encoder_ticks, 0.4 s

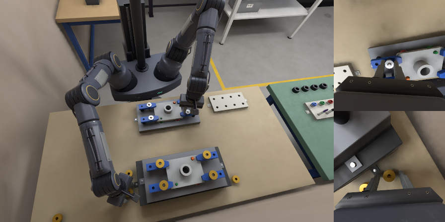R joints 10 61 9 43 -20 68 -52, 685 -256 22, 13 16 -98, 78 -62 0, 54. L joints -24 24 -9 108 -19 55 4, 417 134 91, 0 0 -100, -40 -92 0, 24. Torso joints 513. Base. Camera 769 -155 833, -45 21 -87, 34 94 6
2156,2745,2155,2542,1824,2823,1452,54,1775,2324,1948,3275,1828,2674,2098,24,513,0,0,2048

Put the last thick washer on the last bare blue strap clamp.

2157,2747,2155,2545,1824,2819,1453,54,1778,2332,1948,3278,1827,2664,2099,1,513,0,0,2048
